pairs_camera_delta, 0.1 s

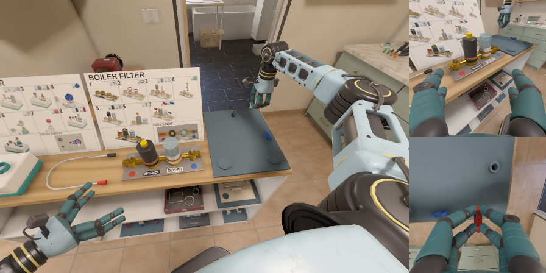R 238 -143 710, 0 65 76, -8 -76 65, 0, tips 18 -7 130, 19 9 131, -19 9 131, -19 -7 131. L -279 182 433, 50 -41 77, 85 40 -34, 112, tips 19 66 131, 19 -66 131, -19 -66 131, -19 66 131. Base. Head -27 49. Camera 545, 0 -66 -75

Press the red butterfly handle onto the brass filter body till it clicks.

R: position x=-2 y=+0 z=-2 rotation rx=-0.2 ry=-0.1 rz=+0.0 thumb thumb_x=+0 thumb_y=+27 thumb_z=-17 index index_x=+0 index_y=-41 index_z=-33 middle middle_x=+0 middle_y=-38 middle_z=-31 ring ring_x=+0 ring_y=+38 ring_z=-31 | L: position x=+0 y=+0 z=+0 | base forward=+0 left=+0 turn_left=+0.0
